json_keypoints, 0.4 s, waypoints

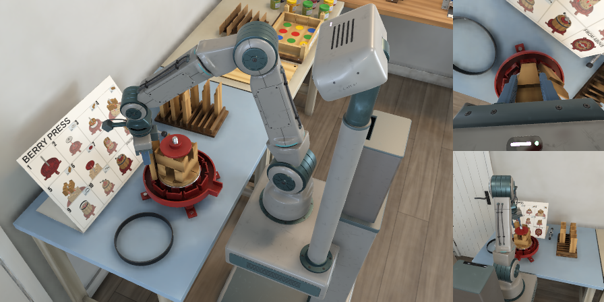R 481 93 189, 6 -8 -99, 57 -81 10, 39. Base. Camera -96 795 1146, 28 -62 -73, -91 -40 0
{"arm": {"points": [473.6, 103.1, 308.0, 464.0, 117.1, 185.6, 497.8, 69.1, 191.7]}, "base": [0.0, 0.0, 0.000]}

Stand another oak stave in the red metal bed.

{"arm": {"points": [481.5, 90.5, 299.5, 478.7, 96.1, 179.3, 490.4, 79.5, 179.9]}}
